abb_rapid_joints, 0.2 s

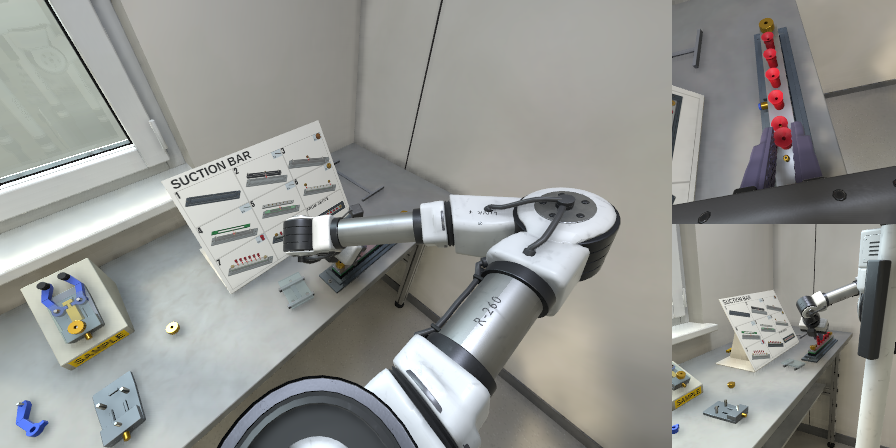R joints 65 104 -105 136 -127 98 128, 664 -134 84, 41 -59 -70, -82 -57 0, 16. Torso joints 606. Base. Head -9 46. Camera 250 -13 599, 69 -11 -72, -16 -99 0
MoveAbsJ [65.3,103.7,-104.6,135.7,-127.4,98.2,128.0], vmax, fine, tool0;
g_MoveTo 16.1;
Set_torso [605.7];
Set_base [0.0,0.0,0.0];
Set_head [-9.1,45.8];

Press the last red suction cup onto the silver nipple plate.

MoveAbsJ [62.7,103.3,-105.7,135.8,-127.0,100.6,129.3], vmax, fine, tool0;
g_MoveTo 0.3;
